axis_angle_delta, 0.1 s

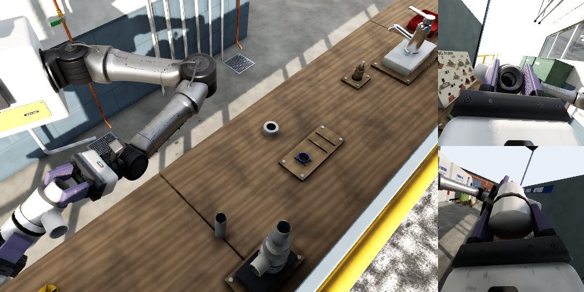R 537 39 288, -23 85 47, 87 -3 49, 67. L 511 135 346, 38 -79 48, -92 -34 18, 42. Base. Camera 934 282 901, -55 26 -80, 43 90 0

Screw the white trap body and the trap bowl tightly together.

right position: 0.1 0.0 0.1; rotation: -0.23 0.86 0.46 28.0; gripper: 5.8
left position: -0.2 0.0 0.1; rotation: 0.22 -0.88 -0.41 12.1; gripper: 3.2
base: 0.0 0.0 0.0
